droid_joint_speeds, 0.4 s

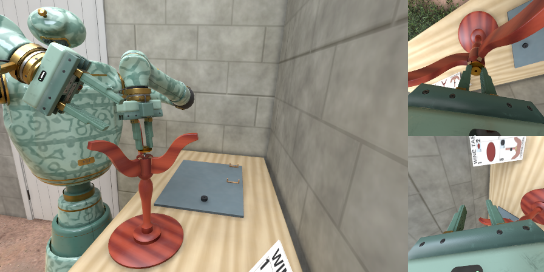R joints 116 42 -100 97 98 -41 116, 617 -93 437, 63 57 -52, -32 -41 -85, 46. L joints 89 17 -68 95 126 -136 -60, 495 50 315, 18 -2 -98, 5 100 -1, 21. Torso joints 366. Base. Camera 993 -247 505, -65 71 -27, 73 69 4

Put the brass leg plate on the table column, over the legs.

[0.00, 0.00, 0.00, 0.00, 0.00, 0.00, 0.00, 0.58, 0.00, -0.01, 0.00, -0.04, 0.01, -0.01, -0.03, 1.00, 0.000, 0.000, 0.000, 0.000]
